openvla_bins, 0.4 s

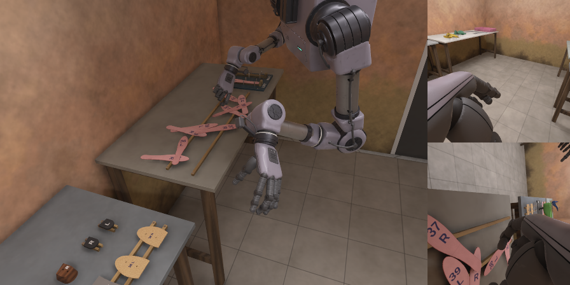R 20 -198 1418, -53 61 58, 4 71 -71, 30, tips 16 15 108, 24 77 110, 5 43 74, -11 40 66, -27 38 59. L 83 134 786, -48 84 27, -38 -47 80, 96, tips 15 12 123, 26 -105 124, 5 -106 125, -16 -106 122, -40 -102 103. Base. Camera 1628, -9 -81 -58

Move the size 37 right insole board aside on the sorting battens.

129 133 131 127 133 121 89 129 126 130 128 131 130 128 128 128 128 128 128 128 128 128 128 128 128 128 128 128 255 128 128 128 128 128 128 128 128 128 128 128 128 128 128 128 128 128 128
